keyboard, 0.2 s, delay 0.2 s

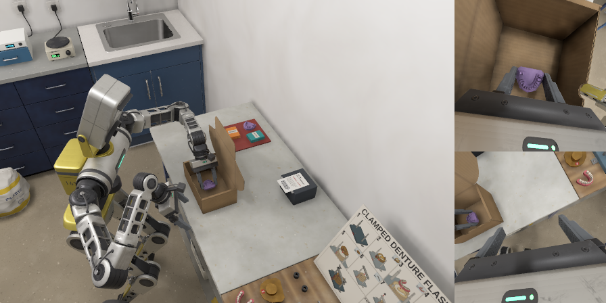R -155 1037 805, 53 85 8, 15 0 -99, 110. L -93 1202 1091, 20 86 -48, -92 0 -39, 52. Base. Camera 1242, -1 68 73, 100 1 0

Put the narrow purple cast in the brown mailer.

L> f6 x8
